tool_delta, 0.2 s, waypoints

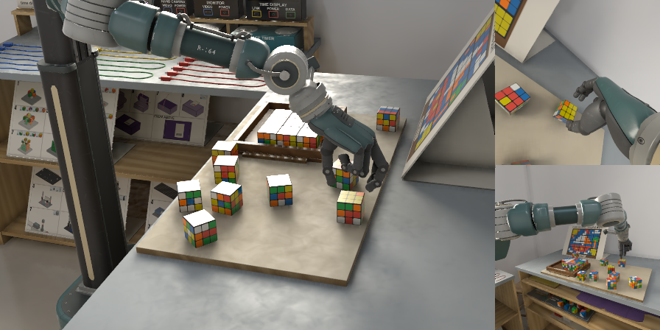R 142 569 1033, -1 100 -1, 96 1 -29, 51, tips 15 14 125, 24 79 126, 6 79 126, -10 40 66, -22 39 60. Base. Camera 657, -3 46 89, 100 6 0

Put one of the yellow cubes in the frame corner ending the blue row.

R500499510500500500501t500500500i500499500m500500500r500500500l500500499 B500500500
